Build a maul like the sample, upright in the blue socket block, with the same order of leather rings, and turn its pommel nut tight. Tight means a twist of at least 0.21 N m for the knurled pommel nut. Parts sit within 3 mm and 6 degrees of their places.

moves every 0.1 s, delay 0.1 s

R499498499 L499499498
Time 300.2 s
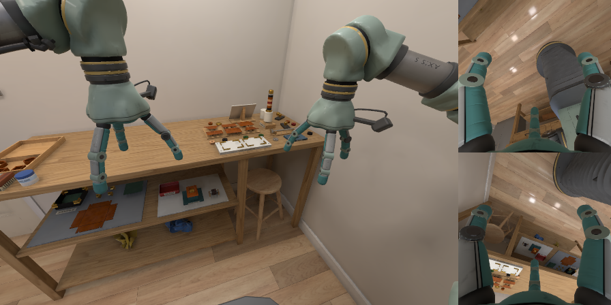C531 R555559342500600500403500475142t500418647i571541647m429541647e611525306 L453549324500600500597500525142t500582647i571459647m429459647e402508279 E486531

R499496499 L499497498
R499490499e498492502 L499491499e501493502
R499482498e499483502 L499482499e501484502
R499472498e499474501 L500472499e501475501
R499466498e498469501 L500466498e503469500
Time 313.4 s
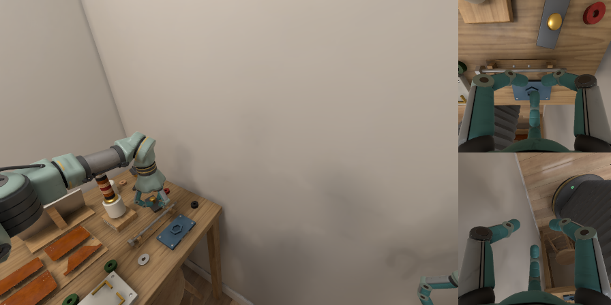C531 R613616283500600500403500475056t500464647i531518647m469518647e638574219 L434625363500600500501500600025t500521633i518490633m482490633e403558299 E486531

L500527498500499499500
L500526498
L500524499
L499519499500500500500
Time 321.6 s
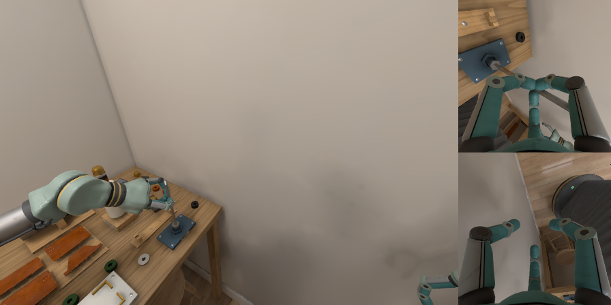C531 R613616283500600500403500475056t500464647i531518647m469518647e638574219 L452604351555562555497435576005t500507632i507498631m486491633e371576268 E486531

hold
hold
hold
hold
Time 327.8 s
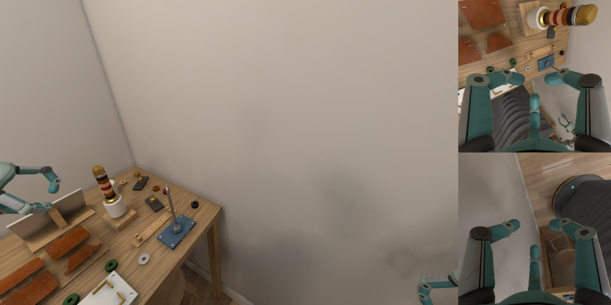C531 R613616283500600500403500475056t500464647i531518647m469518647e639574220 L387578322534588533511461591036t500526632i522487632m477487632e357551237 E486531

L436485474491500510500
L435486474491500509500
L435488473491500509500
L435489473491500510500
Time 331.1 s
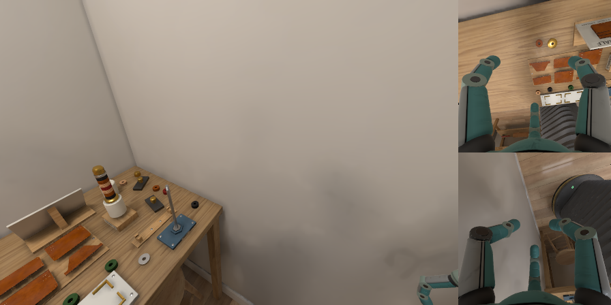C531 R613616283500600500403500475056t500464647i531518647m469518647e639574220 L314574292500600501518499598138t500575648i567461648m433461648e363534246 E486531

hold
Lt500497500i498501500m502502500
Lt500485500i490506500m510506500
Lt500486500i490506500m510506500
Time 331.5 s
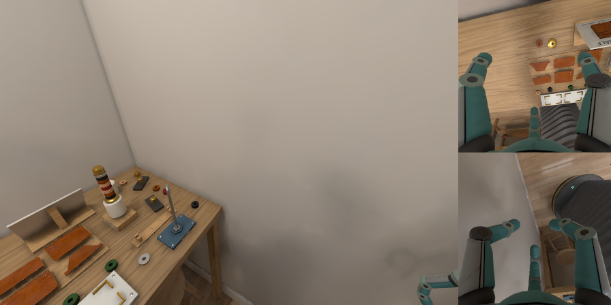C531 R613616283500600500403500475056t500464647i531518647m469518647e639574220 L314574292500600501518499598142t500580647i569460647m431460647e363534246 E486531

Lt500490499i491506499m509506499
Lt500495499i491505499m509506499
Lt500496500i491506500m510506500
Lt500496500i490506500m511506500
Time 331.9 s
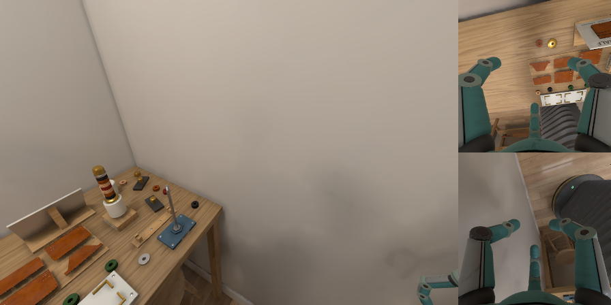C531 R613616283500600500403500475056t500464647i531518647m469518647e639574220 L314574292500600501518499598113t500565646i556468646m444468646e363534246 E486531

Lt500494500i490506500m510505500
Lt500492500i496502500m505502500
Lt500492500i496502500m504502500
Lt500492500
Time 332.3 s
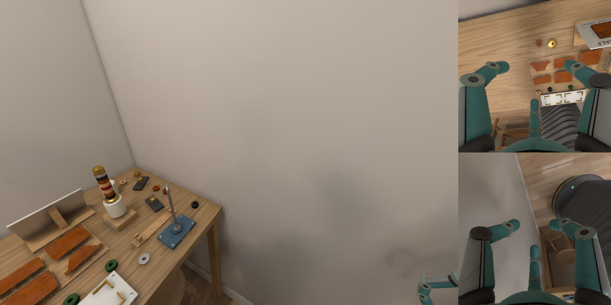C531 R613616283500600500403500475056t500464647i531518647m469518647e639574220 L314574292500600501518499598094t500558647i547473647m454473646e363534246 E486531

Lt500501500i494503500m505503500
Lt500501500i498501500m501501500
Lt500498500
Li497502500m503502500
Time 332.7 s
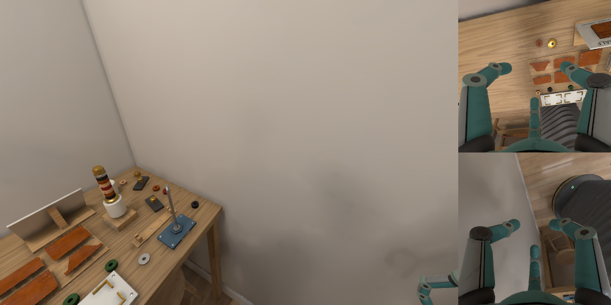C531 R613616283500600500403500475056t500464647i531518647m469518647e639574220 L314574292500600501518499598087t500556647i543475647m457475646e363534246 E486531

Lt500498500i501499500m499499500
Lt500498500
Li502499500
hold
hold
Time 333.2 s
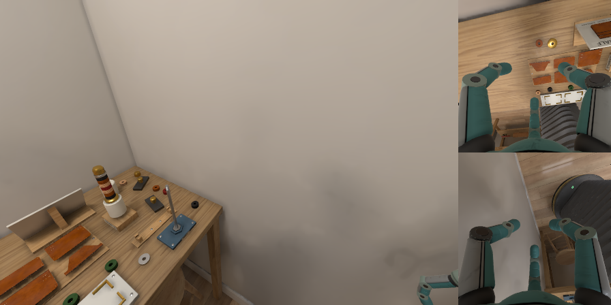C531 R613616283500600500403500475056t500464647i531518647m469518647e639574220 L314574292500600501518499598085t500551647i544475647m456474646e363534246 E486531

E506502
E525508
E556517
E591527
E622537
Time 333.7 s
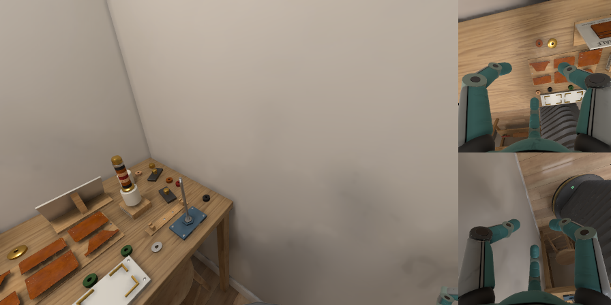C534 R621615264500600500400500492056t500464647i531518647m469518647e635573197 L327573323500600501535499594086t500551647i544475647m456474646e368533269 E496534

E643544
E653547
E650546
E635541
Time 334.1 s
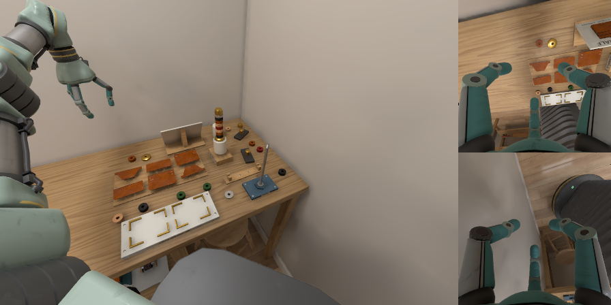C544 R620611192500600500413500549056t500464647i531518647m469518647e595569128 L410569405501600500581499558086t500551647i544475647m456474646e414529338 E530544

E607532
E571521
hold
hold
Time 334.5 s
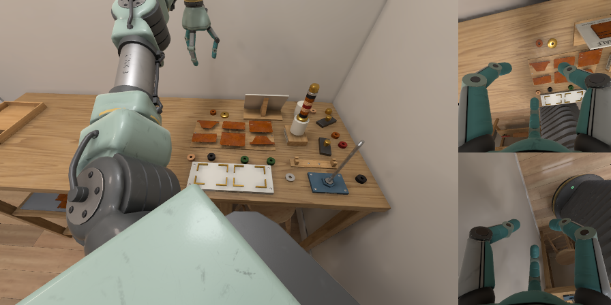C550 R598609152500600500437500577056t500464647i531518647m469518647e551567102 L480567428501600500597499525086t500551647i544475647m456474646e459527363 E551550

hold
hold
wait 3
B503499495
B509498482
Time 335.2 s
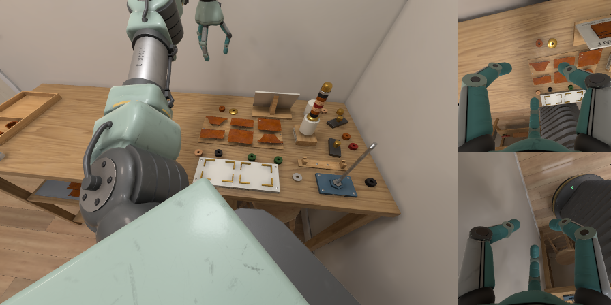C551 R596609151500600500438500579056t500464647i531518647m469518647e549567102 L483567428501600500597499523086t500551647i544475647m456474646e462527364 E552551

B517496465
B525493449
B532490437
B536489429
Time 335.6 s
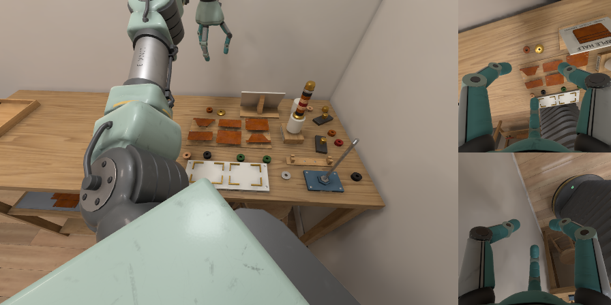C551 R597608151500600500438501579056t500464647i531518647m469518647e549567101 L484567428501600500597499523086t500551647i544475647m456474646e468527366 E552551

B538489425
B537489426
B534489430
B529491439
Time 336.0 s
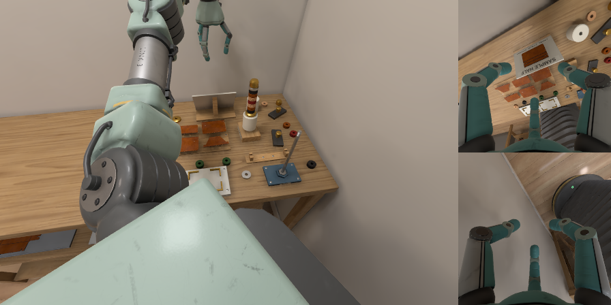C551 R596609150500600500438500579056t500464647i531518647m469518647e547567100 L483567428500600500597500523086t500551647i544475647m456474646e465527365 E552551

B524493452
B516496468
B508498485
hold
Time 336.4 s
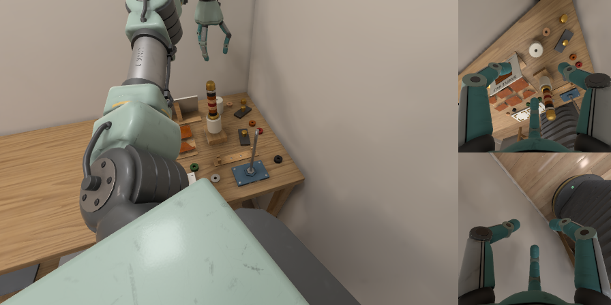C551 R595609150500600500438500579056t500464647i531518647m469518647e547567101 L483567428500600500597500523086t500551647i544475647m456474646e459527364 E552551

hold
hold
hold
hold
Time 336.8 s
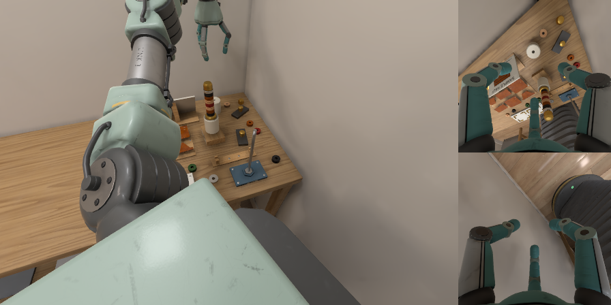C551 R596608151500600500438500579056t500464647i531518647m469518647e550567102 L483567428501600500597499523086t500551647i544475647m456474646e462527364 E552551

hold
hold
hold
hold
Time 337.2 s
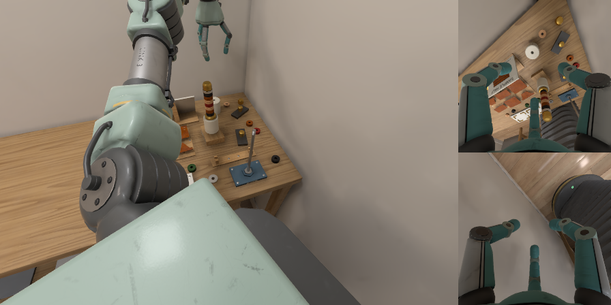C551 R596609151500600500438500579056t500464647i531518647m469518647e549567101 L483567428501600500597499523086t500551647i544475647m456474646e461527364 E552551

hold
hold
hold
L498510499
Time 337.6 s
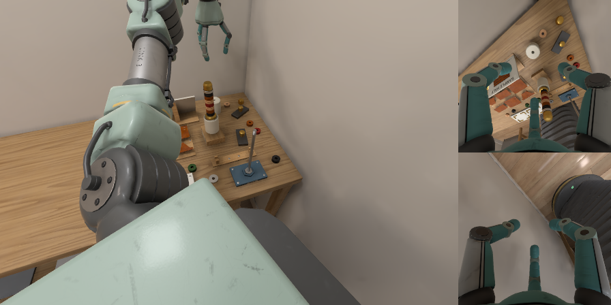C551 R596609151500600500438500579056t500464647i531518647m469518647e549567102 L483567428501600500597499523086t500551647i544475647m456474646e461527364 E552551

L497522499
L495538499
L495548499
L496555499500500500500
